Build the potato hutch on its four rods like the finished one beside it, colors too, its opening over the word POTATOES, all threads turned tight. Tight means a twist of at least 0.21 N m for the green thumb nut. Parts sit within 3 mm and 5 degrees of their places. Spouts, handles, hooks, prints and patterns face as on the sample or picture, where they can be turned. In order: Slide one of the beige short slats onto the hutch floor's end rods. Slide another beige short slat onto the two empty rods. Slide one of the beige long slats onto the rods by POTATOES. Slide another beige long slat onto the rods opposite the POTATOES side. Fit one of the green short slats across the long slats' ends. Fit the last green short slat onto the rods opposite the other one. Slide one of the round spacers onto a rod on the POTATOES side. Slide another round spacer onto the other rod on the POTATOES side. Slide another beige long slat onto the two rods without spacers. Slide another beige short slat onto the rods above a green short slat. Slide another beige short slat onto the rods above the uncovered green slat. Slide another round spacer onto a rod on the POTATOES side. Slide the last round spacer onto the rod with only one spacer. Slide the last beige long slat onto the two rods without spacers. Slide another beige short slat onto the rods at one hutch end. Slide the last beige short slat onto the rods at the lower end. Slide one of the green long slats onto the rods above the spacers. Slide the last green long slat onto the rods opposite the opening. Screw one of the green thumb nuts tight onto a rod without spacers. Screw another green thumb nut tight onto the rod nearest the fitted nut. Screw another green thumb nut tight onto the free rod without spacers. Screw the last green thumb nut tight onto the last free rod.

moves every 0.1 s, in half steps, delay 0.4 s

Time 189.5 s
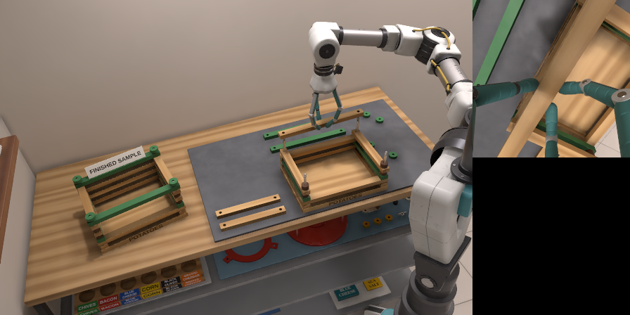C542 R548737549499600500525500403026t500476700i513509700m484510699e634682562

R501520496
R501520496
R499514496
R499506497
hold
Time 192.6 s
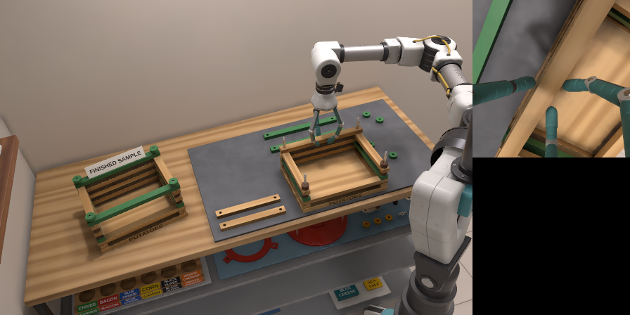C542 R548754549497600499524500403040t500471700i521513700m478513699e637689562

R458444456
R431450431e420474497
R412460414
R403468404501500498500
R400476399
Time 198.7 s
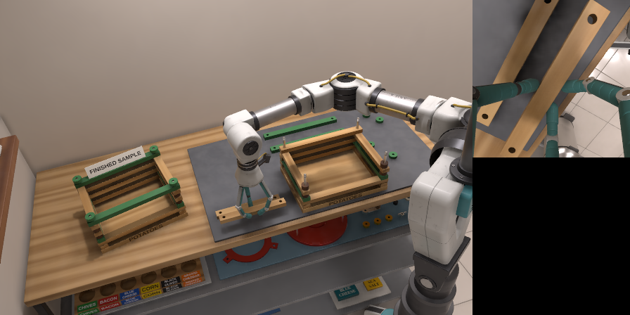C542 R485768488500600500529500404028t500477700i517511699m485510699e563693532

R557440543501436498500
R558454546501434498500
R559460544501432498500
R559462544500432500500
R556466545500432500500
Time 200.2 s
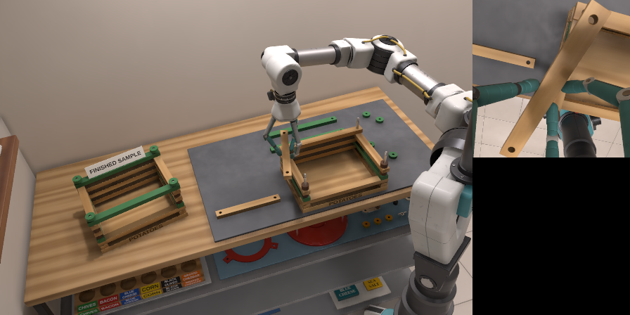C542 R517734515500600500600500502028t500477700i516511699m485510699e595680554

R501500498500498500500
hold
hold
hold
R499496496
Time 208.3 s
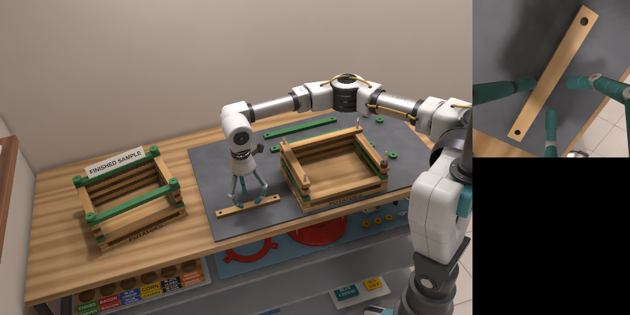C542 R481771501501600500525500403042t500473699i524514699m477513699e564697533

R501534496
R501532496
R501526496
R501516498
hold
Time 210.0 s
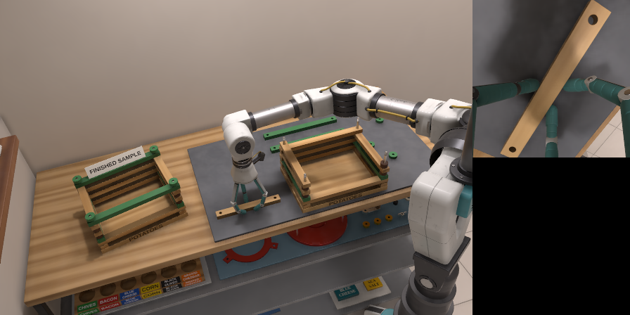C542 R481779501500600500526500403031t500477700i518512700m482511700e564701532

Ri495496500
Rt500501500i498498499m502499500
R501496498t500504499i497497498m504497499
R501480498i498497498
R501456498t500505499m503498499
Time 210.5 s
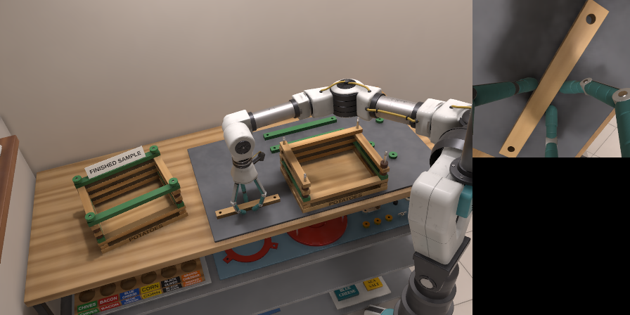C542 R481779501500600500526500403030t500474699i514509700m481512700e564701532

R506422500499498502500i498496499
R513392500500494500500t500504499
R522372504500490500500
R531362507500486500500
R548368513500480500500
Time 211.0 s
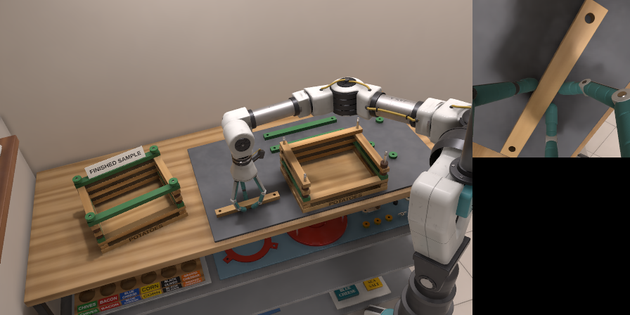C542 R481775501500600500526500403026t500475699i512509699m484510699e564700533

R565378519500474500500
R590406528501462498500
R611434533501454498500
R628458541501446498500m500498499
R635468544501444498500
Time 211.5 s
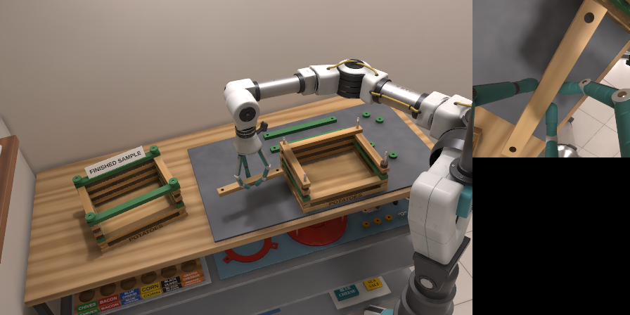C542 R487750503500600500535500406026t500475699i512509699m484510699e568687537

R636472542501444498500
R636476542501444498500e623496554
R634480541501442498500e634480548
R636484542501442498500e640484541
R636488540499442497500e643496534
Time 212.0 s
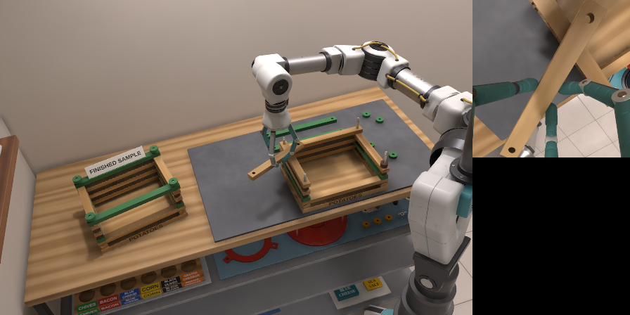C542 R511738511499600500565501424026t500475699i512509699m484510698e587682550

R638494541499442497500e646506524
R638496543499442497500e648512514
R638496543501442498500e655518506
R636498542501442498500
R636498542501442498500
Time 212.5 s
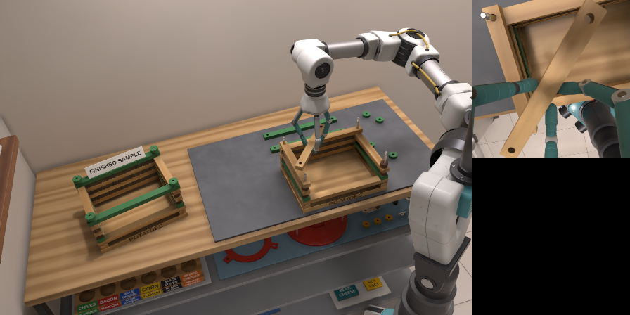C542 R540734521499600500590501457026t500475699i512509699m484509698e614680560

R634498541501444498500
R630500540501446498500
R609508533501454498500
R583516523501464498500
R548512513501478498500
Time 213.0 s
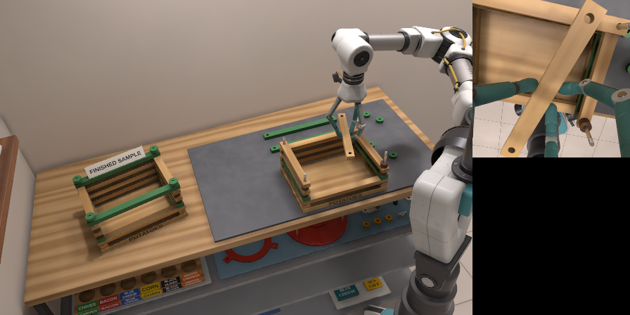C542 R569734531499600500600501497026t500475699i512509699m484509698e646683561

hold
hold
hold
R499498497
hold
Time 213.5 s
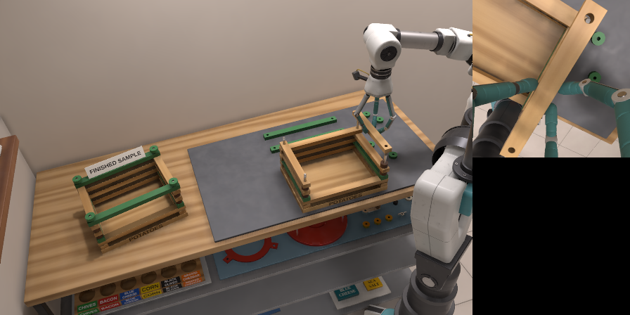C542 R588736537499600500597501525026t500475699i512509699m484509698e671686555

R501502498
R501506498501502503500
R502510501501504504500
R503512499
R501512498
R501514498
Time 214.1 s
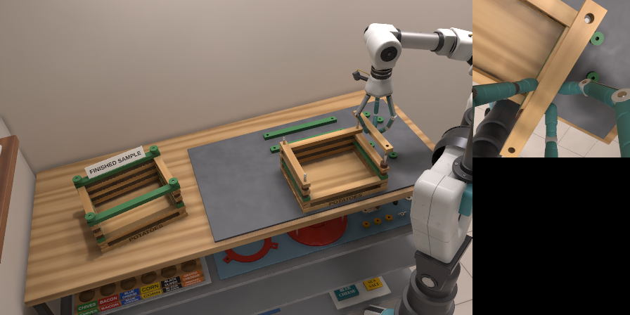C542 R588737537500600500597500525026t500475699i512509699m484509698e672686554

R499518497
R499520496
R499518496
hold
hold
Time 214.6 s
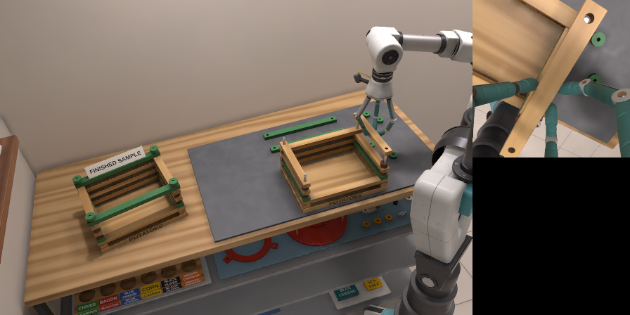C542 R588740538498600500597502524026t500475699i512509699m484509698e674687553

hold
hold
R501514498
R501530496
R501538496
R501536496
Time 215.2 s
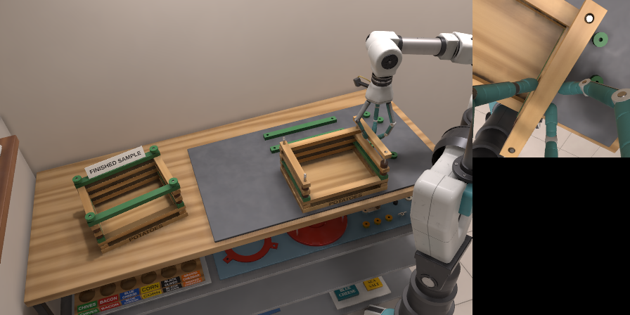C542 R588743538498600500597502524026t500475699i512509699m484509698e675688553

R499522496
hold
hold
hold
Rt500503499i499497499m500499500
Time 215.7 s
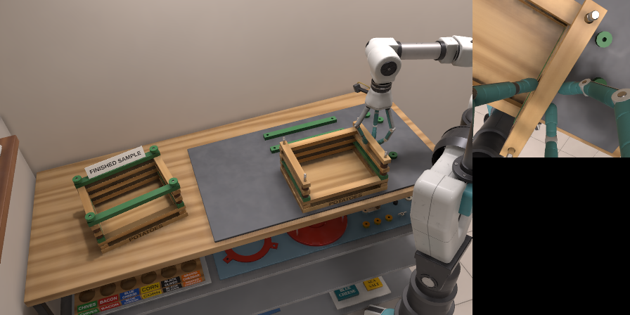C542 R588749538498600500597502524026t500475699i512509699m484509698e676689553

Rt500501500i500499500
R501496498t500499500i501500500m499500500
Rt500499500i501501500m499501500
Rt500498500i502501500m498501500
Rt500498500i502501500m497502500
Ri502501500m498501500
Ri506503500m497501500
R499494497t500501500i507503500m498501501
R499478497t500502500m498501501
R495456502500502500500i503501500m498501501
R478434520500516500500
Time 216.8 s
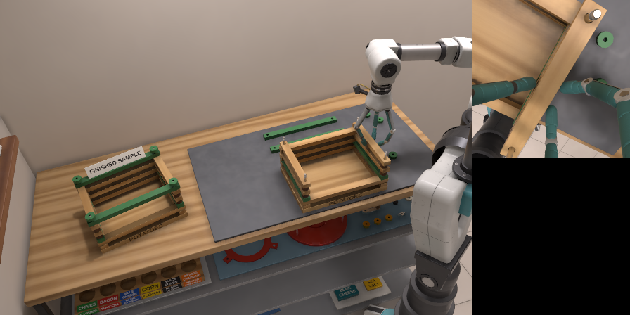C542 R588750538498600500597502524033t500472699i515510700m481511698e676689553

R459424543500534500500i501500500
R439432565500550500500e443478524
R427452580498562499500
R422474589498566499500
R419492590500568500500
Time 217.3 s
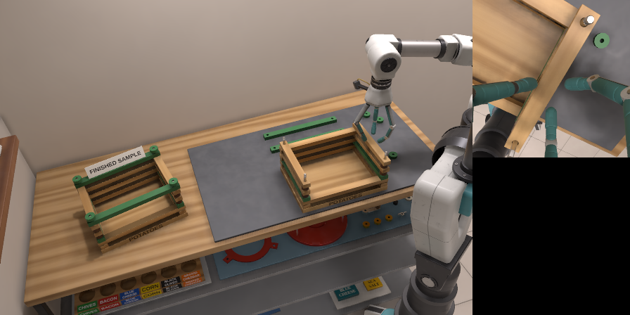C542 R587745539498600500598502521039t500474699i522513700m478513699e674688553

R418512592501570498500
R419528590503570499500
R419546590503568499500
R422558587502566501500
R425570586502564501500
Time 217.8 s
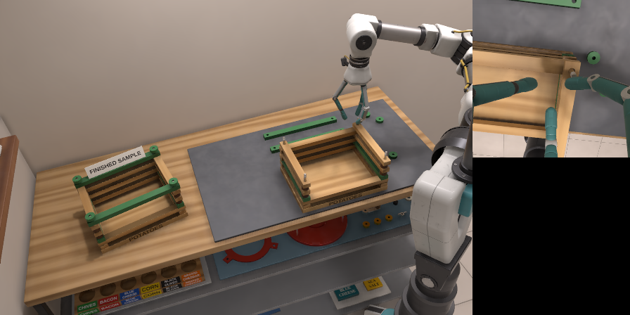C542 R573736555498600499598501480039t500474699i522513700m478513699e660685559

R428580583502564501500e430522507
R429584581502562501500
R430584579502560501500
R430584577502560501500
R433580576502558501500
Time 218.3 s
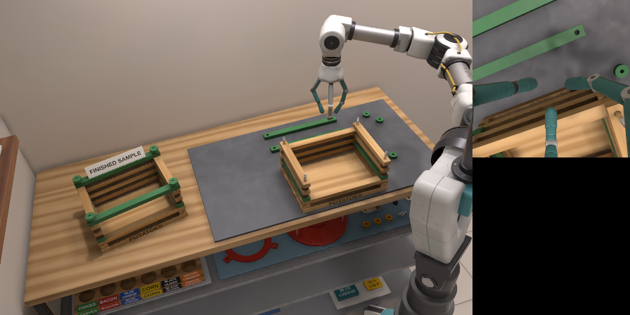C542 R556745575500600499576500436039t500474699i522513700m478513699e643688562

R443570565502550501500
R457554549502538501500
R475530529504522501500
hold
R496502501502504501500
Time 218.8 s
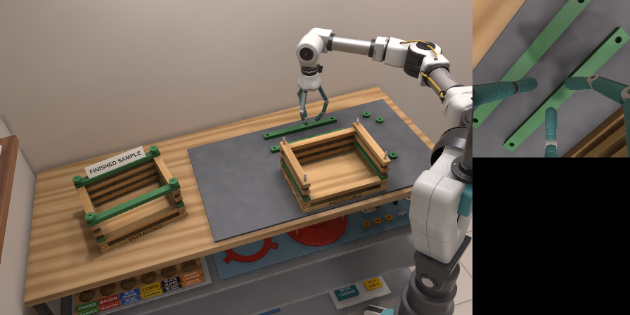C542 R541763592500600499541499409039t500474699i522513700m478513699e625693562

hold
hold
hold
R501508496
R501522498
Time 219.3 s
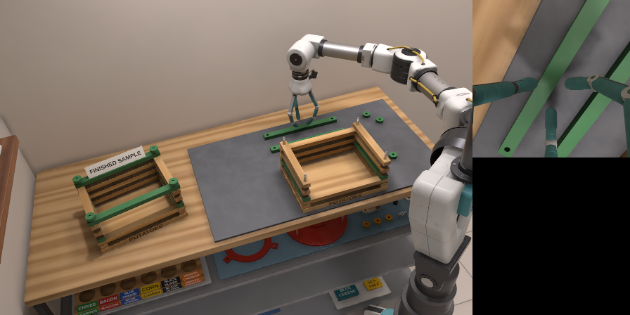C542 R535771599500600500525500403039t500474699i522513700m478513699e617696561

R501532498
R499534497
R499530496
R501526496
hold
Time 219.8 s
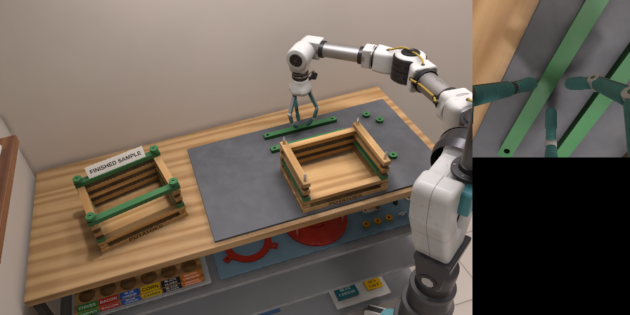C542 R535773599500600500524500403039t500474699i522513700m478513699e617697561

hold
R499498496
R499498496
hold
hold
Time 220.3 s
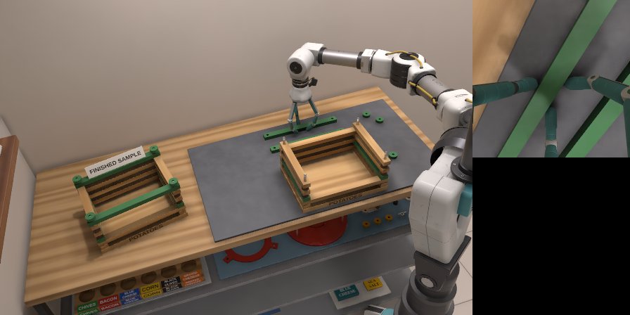C542 R535779599500600500524500403039t500474699i522513700m478513699e616700560

Rt500505500i496497500m504498500
hold
Ri496497500m504498500
Rt500498500i495497500m504497500
Rt500498500i499500500m504497500
Rm505497500
Rm505497500
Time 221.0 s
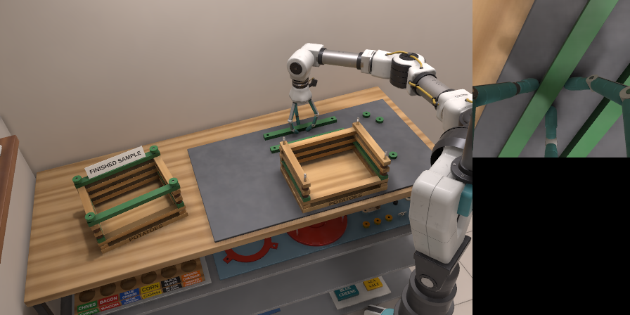C542 R535779599500600500524500403034t500477700i520512700m480512700e616700560

Rt500501499i498499499m502498499
Rt500504499i494496498m505496498
Rm504497498
R501488498
R501470498t500504499i499498500m502497499
R502446488
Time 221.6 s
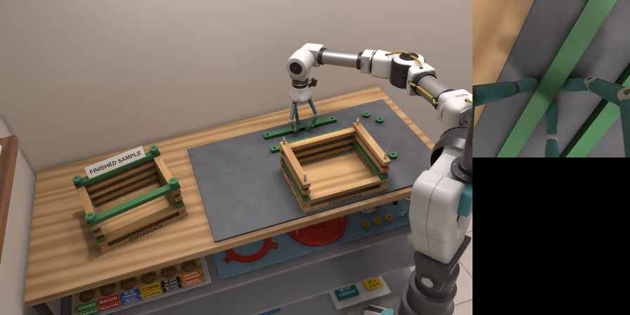C542 R535779599500600500525500403030t500475699i518511699m485509700e616700560

R506420472m501497499
R514406450
R519402428
R523406411
R526408403
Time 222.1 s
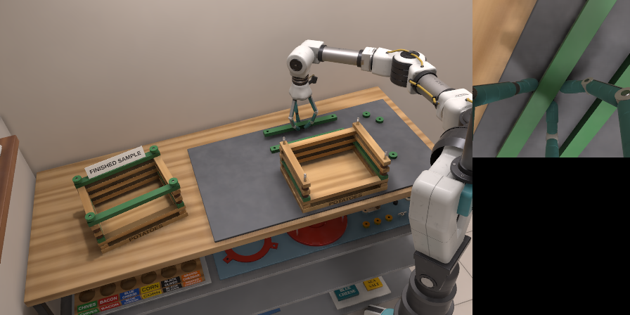C542 R535775598500600500525500403026t500475699i515509699m487509699e617699561

R527408399
R525408399
R526410397e527468501
R526412397e523466500
R528422391
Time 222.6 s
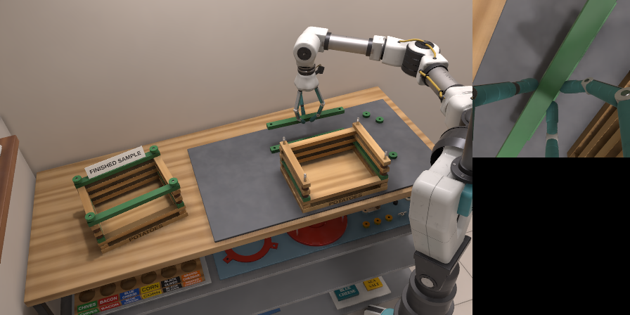C542 R539755583499600500525501403026t500475699i515509699m487509699e626692562

R531438384
R532458375
R533478372
R534490368498498499500
R534496368
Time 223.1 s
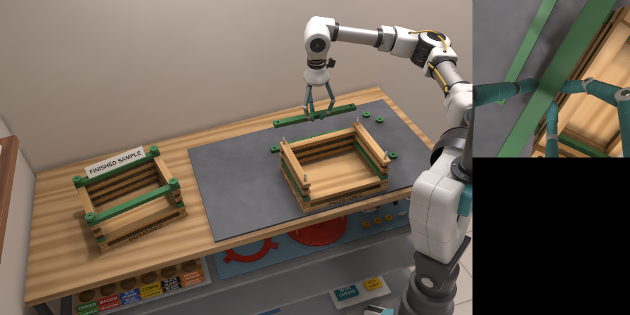C542 R545738562499600500524501403026t500475699i515509699m487509699e632685562

R535496366
R534498368e485494499
R534498368e479492499
R533500372e473490499
R530504385
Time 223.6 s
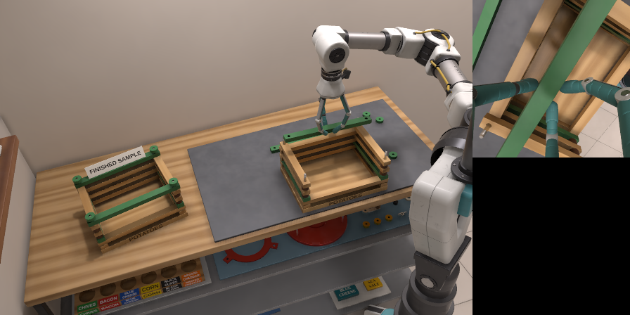C542 R552734535499600500525501403026t500475699i515509699m487509699e634683562

R524514409
R516516438
hold
R503504484
R502500494
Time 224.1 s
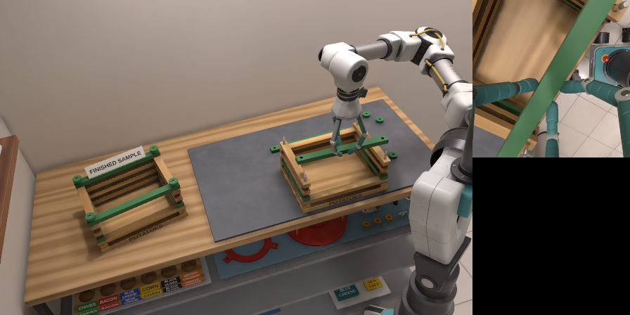C542 R559735509499600500525500403026t500475699i515509699m487509699e628681562

hold
hold
R498502495501500496500
R496508494504498495500
R496512494504498495500
R498514495
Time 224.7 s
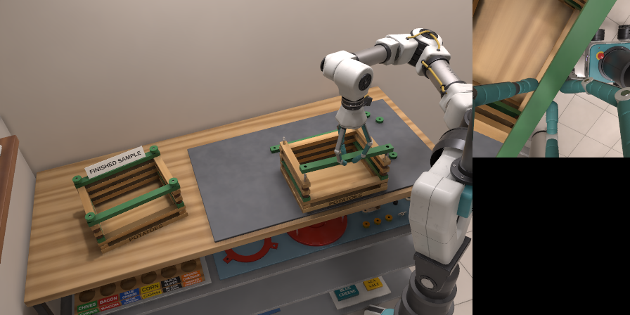C542 R560737504500600500525500403026t500475699i515509699m487509699e625682562

R501514496
R501516496
R501520496
R499520496
R501516498
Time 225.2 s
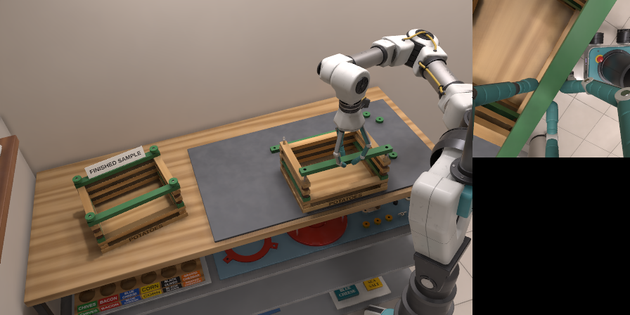C542 R560739503502600501526500403026t500475699i515509699m487509699e622682562

hold
hold
R499498496
hold
hold
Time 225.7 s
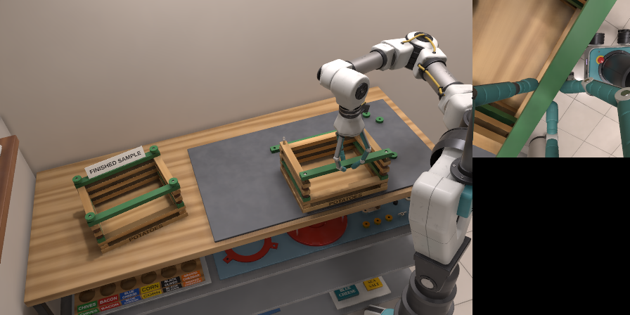C542 R560743503502600501526501403026t500475699i515509699m487509699e622684562

R499508496
R499518496
R499518496
hold
hold
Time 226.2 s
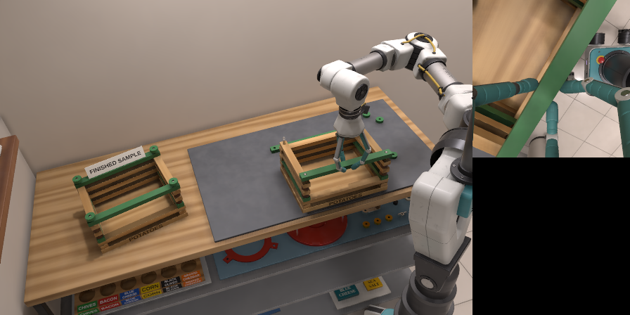C542 R560744503502600501526501403026t500475699i515509699m487509699e622685562

hold
Rt500503500m500498500
Rt500501500i500499500m500499500
Rt500499500i501500500m499500500
Ri501501500m499501500
Rt500498500i502501500m498501500
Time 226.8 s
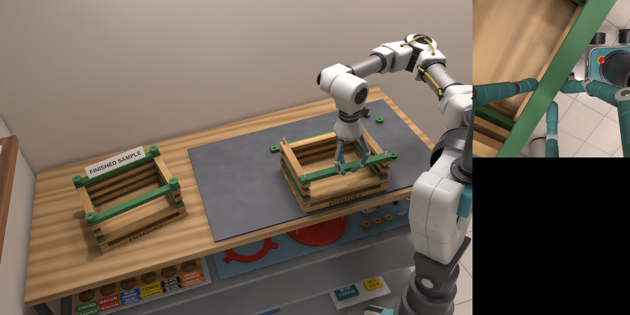C542 R560746503502600501526501403026t500475699i515509699m487509699e622686562

Rt500498500i503502500m497501500
Rt500498500m498501500
Rt500499500i504502500m494503500
R499494497t500501500i504502500
R499478497t500502500m495502500
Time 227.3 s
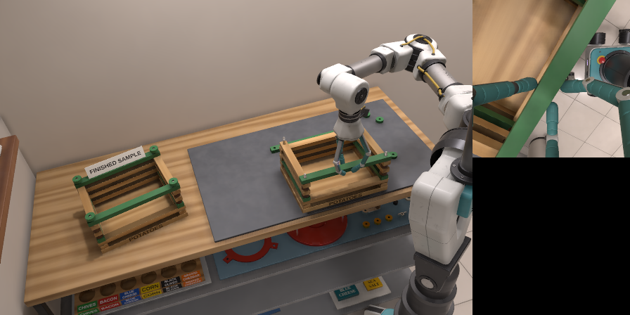C542 R560746503502600501526501403030t500473699i517510699m485510699e622686562

R498460506t500502500
R490454535
R482458570
R475476601
R470490621e558500504
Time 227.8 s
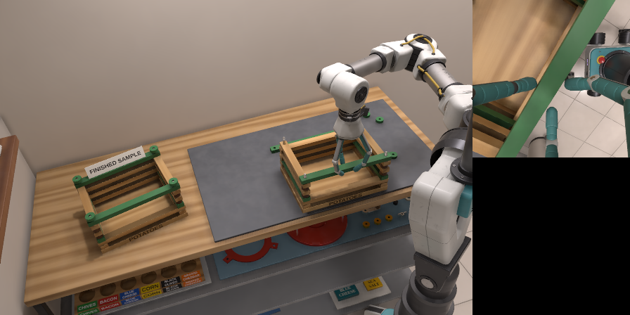C542 R560745503502600501526500403039t500473699i522513699m478513699e622686562

R470500627e550508503
R469506629501502503500e544506501
R469510629
R467510628
R467510628501500503500
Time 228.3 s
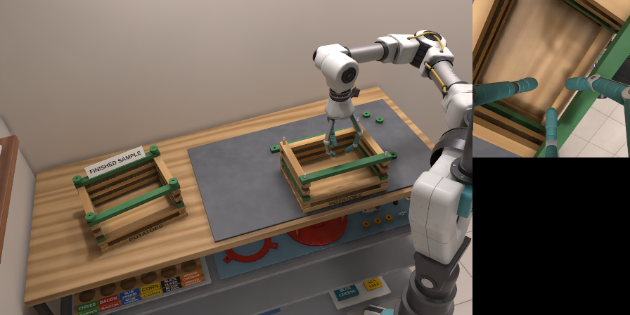C542 R555739521502600500526500403039t500474699i522513699m478513699e628684562

R467510628
R468520625
R469534616
R474564597
R479590577
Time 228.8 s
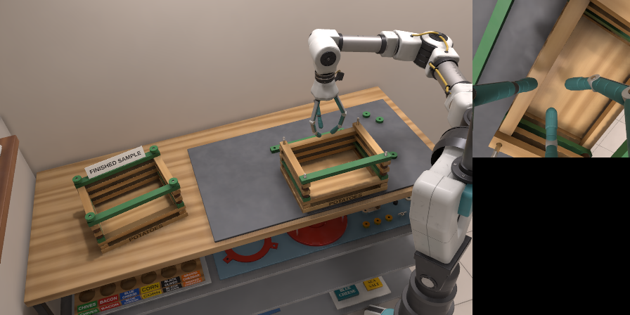C542 R548741548501600500525499403039t500474699i522513699m478513699e633685562

R484608562501500503500
R488612553
R491596543
R492574533
R495544520
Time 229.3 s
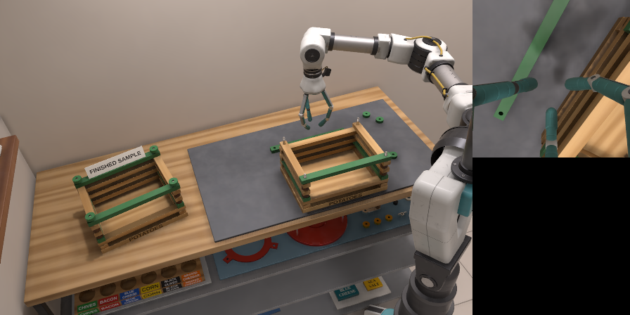C542 R543753571501600500525499403039t500474699i522513699m478513699e630689562

hold
hold
R499498496
hold
hold
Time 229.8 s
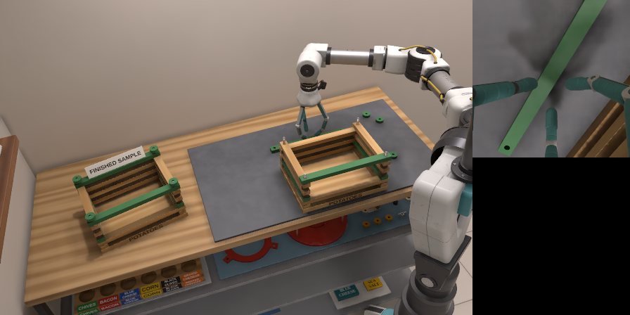C542 R541770579500600500525500403039t500474699i522513699m478513699e628697562

R499510497
R499524497
R501534496
R501534496
R501528496
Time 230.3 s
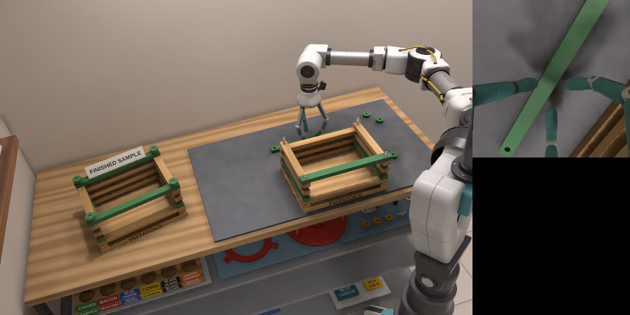C542 R540771579500600500525500403039t500474699i522513699m478513699e628697562

R501524498e496508501
R499516497e497502501
hold
hold
hold
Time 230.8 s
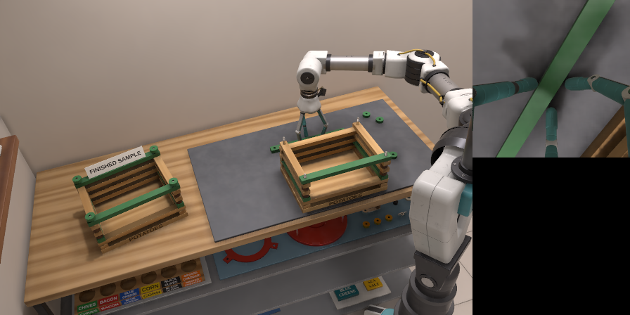C542 R541778579500600500525500403039t500474699i522513699m478513699e628700562

hold
Rt500505500i497497500m504498500
hold
Rt500505500i497498500m503498500
Rt500499500i496498500m503497500
Rm499500500
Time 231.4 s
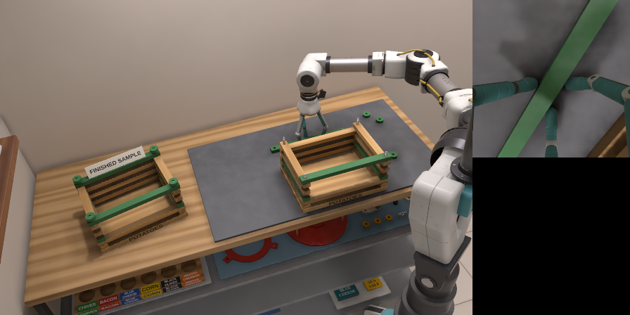C542 R540779579500600500525500403039t500474699i522513699m478513699e628700562

Rt500505499i497497499m504497499
R501488496i498498499
R501472496
R502448494i497497499
R502422488m502497499
R507402475
